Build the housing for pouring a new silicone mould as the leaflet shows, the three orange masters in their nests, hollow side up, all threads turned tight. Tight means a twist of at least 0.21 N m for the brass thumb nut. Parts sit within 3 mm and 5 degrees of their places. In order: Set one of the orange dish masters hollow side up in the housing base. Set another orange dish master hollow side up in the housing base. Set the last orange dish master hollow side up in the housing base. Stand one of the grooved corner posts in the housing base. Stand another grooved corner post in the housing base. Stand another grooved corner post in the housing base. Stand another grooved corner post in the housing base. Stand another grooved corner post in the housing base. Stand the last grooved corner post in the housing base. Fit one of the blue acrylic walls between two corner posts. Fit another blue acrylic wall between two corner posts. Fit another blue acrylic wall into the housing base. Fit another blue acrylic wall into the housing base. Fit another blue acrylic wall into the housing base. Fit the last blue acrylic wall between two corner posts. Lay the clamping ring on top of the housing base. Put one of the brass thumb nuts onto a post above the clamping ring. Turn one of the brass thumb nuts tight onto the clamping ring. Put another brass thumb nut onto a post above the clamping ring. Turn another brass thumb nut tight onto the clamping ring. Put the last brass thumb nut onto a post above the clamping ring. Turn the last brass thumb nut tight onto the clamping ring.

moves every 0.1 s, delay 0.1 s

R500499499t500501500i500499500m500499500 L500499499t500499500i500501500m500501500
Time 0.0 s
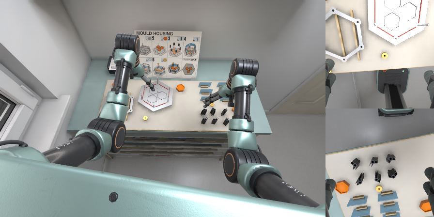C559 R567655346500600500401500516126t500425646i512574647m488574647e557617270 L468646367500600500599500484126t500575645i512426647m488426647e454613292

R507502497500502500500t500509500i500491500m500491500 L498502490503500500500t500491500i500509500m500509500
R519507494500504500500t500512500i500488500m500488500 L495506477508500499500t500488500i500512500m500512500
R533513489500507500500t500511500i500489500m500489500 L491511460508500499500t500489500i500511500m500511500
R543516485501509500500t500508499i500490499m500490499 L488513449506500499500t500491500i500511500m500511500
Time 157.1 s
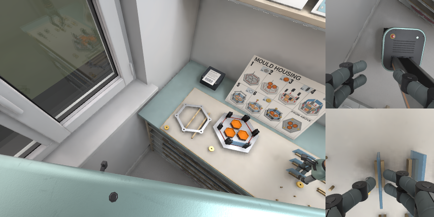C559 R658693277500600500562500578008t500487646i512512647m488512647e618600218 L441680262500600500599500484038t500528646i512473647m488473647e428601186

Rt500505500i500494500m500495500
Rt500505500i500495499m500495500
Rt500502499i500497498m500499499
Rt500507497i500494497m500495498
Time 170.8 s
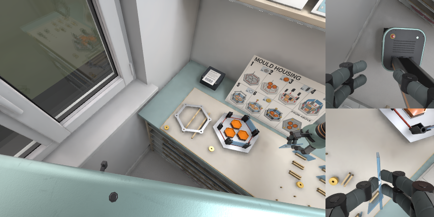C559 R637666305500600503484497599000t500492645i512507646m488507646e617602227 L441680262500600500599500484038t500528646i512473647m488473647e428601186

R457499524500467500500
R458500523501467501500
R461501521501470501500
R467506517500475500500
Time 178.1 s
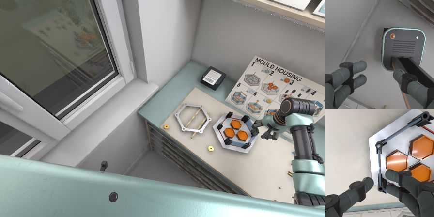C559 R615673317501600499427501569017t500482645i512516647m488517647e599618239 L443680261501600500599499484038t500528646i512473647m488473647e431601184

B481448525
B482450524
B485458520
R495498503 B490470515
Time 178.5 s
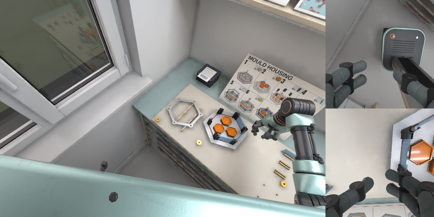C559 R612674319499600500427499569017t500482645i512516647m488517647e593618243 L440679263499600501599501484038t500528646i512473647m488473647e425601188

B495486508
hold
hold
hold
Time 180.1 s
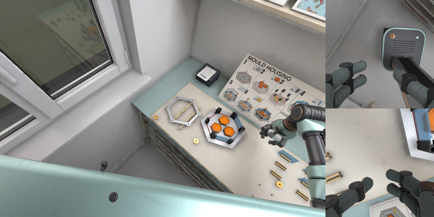C559 R627677311500600500470500595019t500482645i512517647m488518647e604613236 L441680262500600500599500484038t500528646i512473647m488473647e428601186

R533509483501538499500
R534509482500539499500
R534509481500539500500
R533509482500538500500
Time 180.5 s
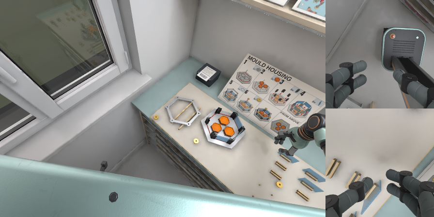C559 R641682304500600500526500597019t500482645i512517647m488518647e611608232 L441680262500600500599500484038t500528646i512473647m488473647e428601186

R530508484500535499500
R526507487500530499500
R520505489500523500500
R514503492500517500500
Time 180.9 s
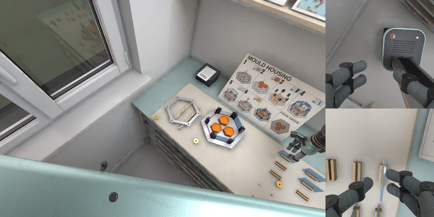C559 R653685298500600500565501576019t500482645i512517647m488518647e614605232 L441680262500600500599500484038t500528646i512473647m488473647e428601186

R506501496500508499500
hold
hold
R498498500500500500500
R498500500
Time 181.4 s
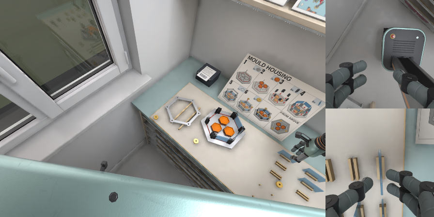C559 R655686297500600500570500571019t500482645i512517647m488518647e615605232 L441680262500600500599500484038t500528646i512473647m488473647e428601186

R499507501
R499515501
R499517501501500500500
R499515500
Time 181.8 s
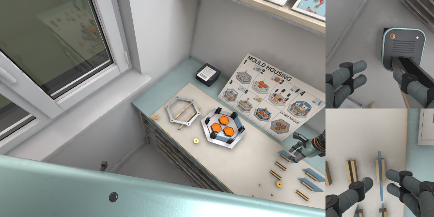C559 R655691298500600500570500571019t500482645i512517647m488518647e612607235 L441680262500600500599500484038t500528646i512473647m488473647e428601186

R499507500
R499501500
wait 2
Rt500504500i500495500m500495500
hold
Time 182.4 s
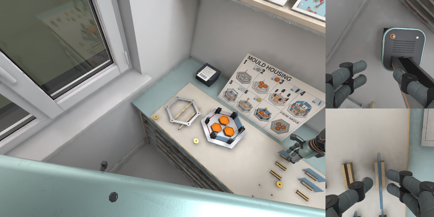C559 R655693298500600500570500571019t500482645i512517647m488518647e612607237 L441680262500600500599500484038t500528646i512473647m488473647e428601186

Rt500504500i500495500m500495500
Rt500504500i500495500m500494500
Rt500504500i500495500m500495500
Rt500504500i500495500m500494500
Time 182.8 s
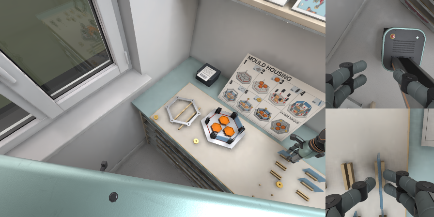C559 R655693298500600500570500571008t500487645i512511647m488512647e611607236 L441680262500600500599500484038t500528646i512473647m488473647e428601186

Rt500504501i500494500m500494500
Rt500504501i500495500m500495500
R499491500t500502499i500498499m500497499
R499478500t500508495i500494496m500494496
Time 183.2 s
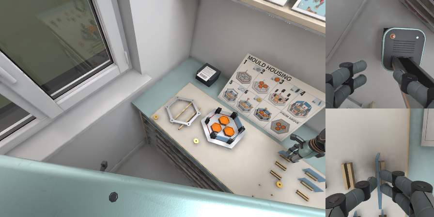C559 R655693298500600500570500571001t500489647i512507648m488508648e612607236 L441680262500600500599500484038t500528646i512473647m488473647e428601186

R498463501t500513492i500490494m500490494
R495451503500499500500t500514492i500489494m500489494
R488450509500497500500i500489495
R480456516501496500500t500513494
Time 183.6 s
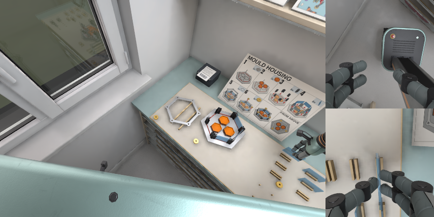C559 R653677299500600501570499572000t500491644i512507646m488507646e618601229 L441680262500600500599500484038t500528646i512473647m488473647e428601186

R472469523500495500500
R464482531500494500500
R457493538500493500500
R454498541500492500500
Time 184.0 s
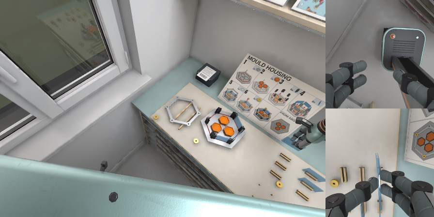C559 R641666310501600501564499577000t500491644i512507646m488507646e613606236 L441680262500600500599500484038t500528646i512473647m488473647e428601186

R453498542501491499500
R454498540501491499500
R453499541501491500500
R454499540500491500500
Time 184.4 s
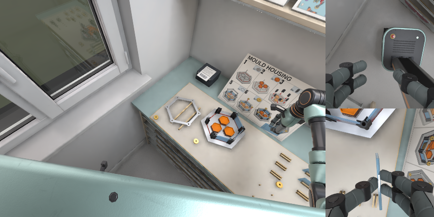C559 R622666327501600502553498585000t500491644i512507646m488507646e597614252 L441680262500600500599500484038t500528646i512473647m488473647e428601186

R453499540500491500500
R454499540501492499500
R454499539501492499500
R456500538501492500500
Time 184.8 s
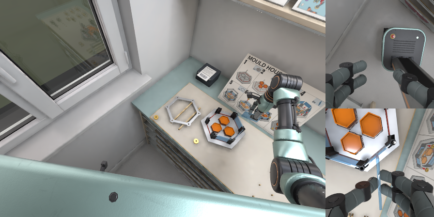C559 R603666345501600502542497591000t500491644i512507646m488507646e581614268 L441680262500600500599500484038t500528646i512473647m488473647e428601186

R464504531501493500500
R473510523501495500500
R483516513501497500500
R494518504
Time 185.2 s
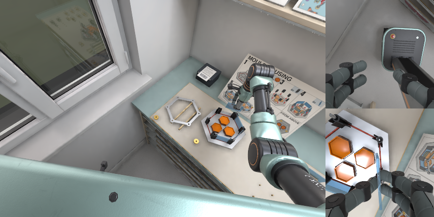C559 R589669357501600503534497594000t500491644i512507646m488507646e572610278 L441680262500600500599500484038t500528646i512473647m488473647e429601186

R499515499
R500507499
hold
hold
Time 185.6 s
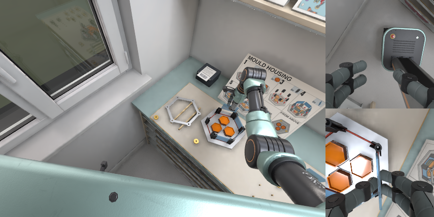C559 R588675358501600503534496594000t500491644i512507646m488507646e571610278 L441680262500600500599500484038t500528646i512473647m488473647e428601186

hold
hold
R501499498
R502499498
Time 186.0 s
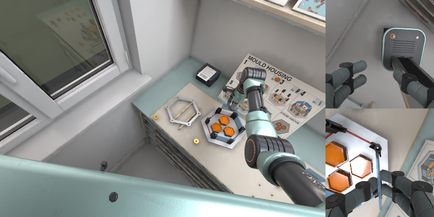C559 R588674358501600504534496594000t500491644i512507646m488507646e571610278 L441680262500600500599500484038t500528646i512473647m488473647e428601186

hold
hold
hold
R499500499501500499500
R500502499502500498500
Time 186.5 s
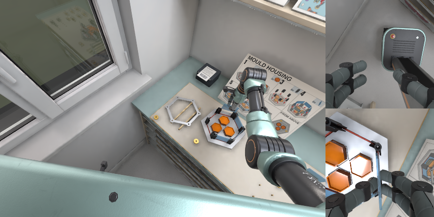C559 R589675358501600504534496594000t500491644i512507646m488507646e572610278 L441680262500600500599500484038t500528646i512473647m488473647e428601186

R500504499503500499500
R500505499
R500505499
R499505500
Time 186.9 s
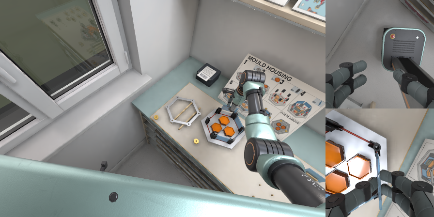C559 R589677358502600507534493594000t500491644i512507646m488507646e571612276 L441680262500600500599500484038t500528646i512473647m488473647e428601186

R499504500
R500504499
R500504499
R500505499
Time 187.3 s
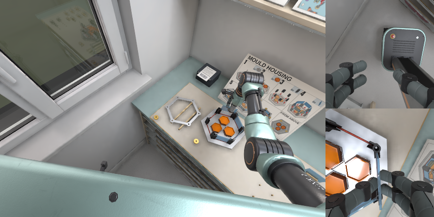C559 R589679358502600507534493594000t500491644i512507646m488507646e571611277 L441680262500600500599500484038t500528646i512473647m488473647e428601186

R500505499
R500505499
R500505499
R499504499
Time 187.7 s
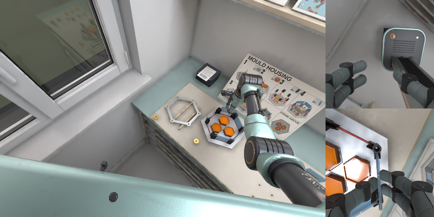C559 R589682358502600507534493594000t500491644i512507646m488507646e571611277 L441680262500600500599500484038t500528646i512473647m488473647e428601186

R499504499
R500505499
R500505499
R500505499
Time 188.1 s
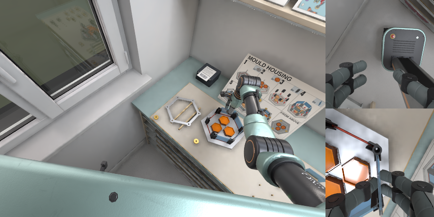C559 R589684358502600507534493594000t500491644i512507646m488507646e571610278 L441680262500600500599500484038t500528646i512473647m488473647e428601186

R500504499
R500504499
R500504499
R500505499
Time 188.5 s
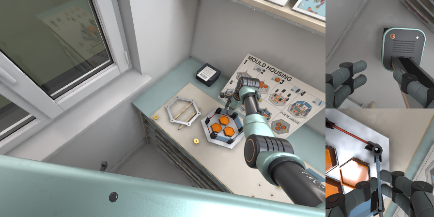C559 R589687358502600506534493594000t500491644i512507646m488507646e571610278 L441680262500600500599500484038t500528646i512473647m488473647e428601186

R500504499
R499503499
R499501499
R500501499
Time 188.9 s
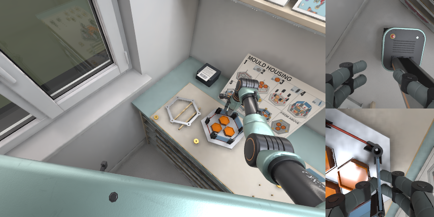C559 R589688358502600507534493594000t500491644i512507646m488507646e571609279 L441680262500600500599500484038t500528646i512473647m488473647e428601186

R500502499
hold
R500499499
hold
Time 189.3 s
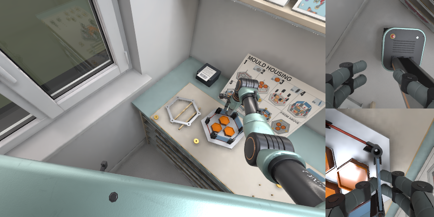C559 R589688359502600507534493594000t500491644i512507646m488506646e571609280 L441680262500600500599500484038t500528646i512473647m488473647e428601186

hold
hold
hold
hold
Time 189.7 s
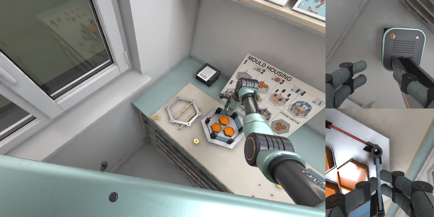C559 R589688358502600507534493594000t500491644i512507646m488506646e571609279 L441680262500600500599500484038t500528646i512473647m488473647e428601186

hold
Rt500510496i500493497m500493497
R500499498t500503499i500498499m500498499
Rt500499500i500501500m500501500
Rt500498500i500502500m500502500
Rt500496500i500503500m500503500
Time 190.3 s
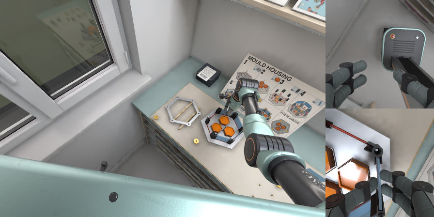C559 R589688358502600507534493594001t500489645i512508646m488508646e571610279 L441680262500600500599500484038t500528646i512473647m488473647e428601186

Rt500495500i500505500m500505500
Rt500493500i500508500m500508500
Rt500496500
hold
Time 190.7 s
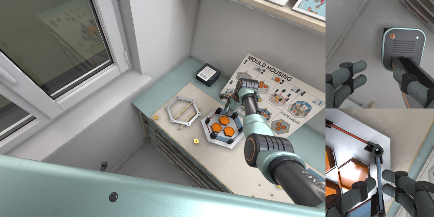C559 R589688358502600507534493594013t500484645i512514646m488514646e571610279 L441680262500600500599500484038t500528646i512473647m488473647e428601186

hold
hold
hold
R500495499
R499483499t500499500
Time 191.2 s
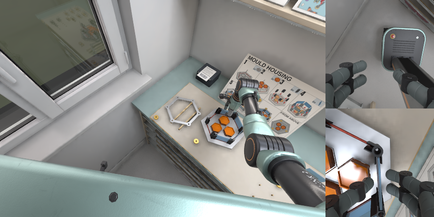C559 R589688358502600507534493594017t500483645i512517646m488517646e571610279 L441680262500600500599500484038t500528646i512473647m488473647e428601186

R500472499499500500500
R502467497
R506470492499501500500
R516479479499503500500
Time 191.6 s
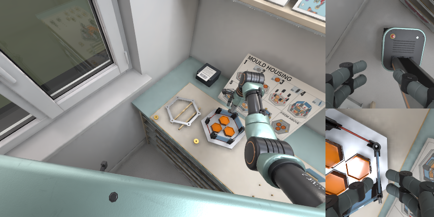C559 R590676357502600506534494594018t500482645i512517646m488517646e572612276 L441680262500600500599500484038t500528646i512473647m488473647e428601186

R528487467499504500500
R536494457499505500500
R540497453499506501500
R542499451499507501500
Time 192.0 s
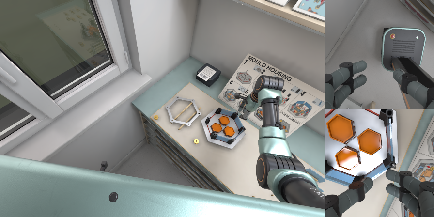C559 R604672341502600504541495591018t500482645i512517646m488517646e583618261 L441680262500600500599500484038t500528646i512473647m488473647e428601186

R541499452499507501500
R539500453500506500500
R541499451499507500500
R540499452499507500500
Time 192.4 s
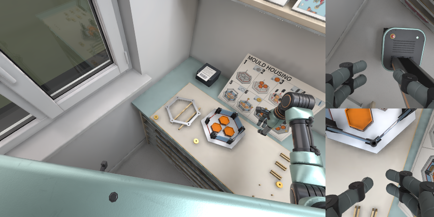C559 R621672320502600503550496587018t500482645i512517646m488517646e600616241 L441680262500600500599500484038t500528646i512473647m488473647e428601186

R540499453499506501500
R539499453499506501500
R541498452499507500500
R540499452500507500500
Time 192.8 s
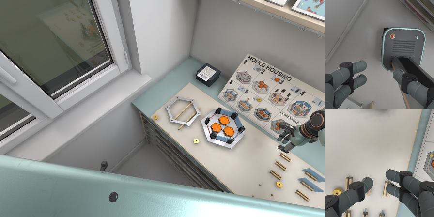C559 R638672301502600502558497582018t500482645i512517646m488517646e616603224 L441680262500600500599500484038t500528646i512473647m488473647e428601186

R540499452500506501500
R540498452499506501500
R540499452499507500500
R538502454499507500500
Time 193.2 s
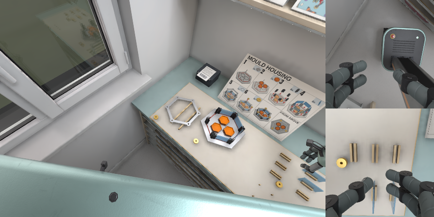C559 R653672283501600501564498577018t500482645i512517646m488517646e627586214 L441680262500600500599500484038t500528646i512473647m488473647e428601186

R534507459500505501500
R528518468500504500500
R518528479499503500500
R507528489
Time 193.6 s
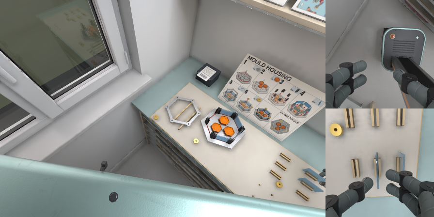C559 R668679266501600500570499571018t500482645i512517646m488517646e629578211 L441680262500600500599500484038t500528646i512473647m488473647e428601186

R501522496
R499511500500500500500
hold
hold
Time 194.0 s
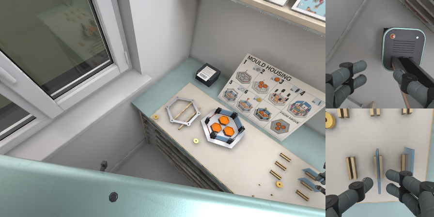C559 R668686265500600500570500571018t500482645i512517646m488517646e626586211 L441680262500600500599500484038t500528646i512473647m488473647e427601186

hold
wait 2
R498498501
hold
hold
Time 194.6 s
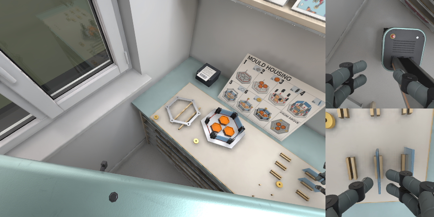C559 R668685266500600500570500571018t500482645i512517646m488517646e626586211 L441680262500600500599500484038t500528646i512473647m488473647e428601186

R498501500
R497508500
R497516499
R497518500
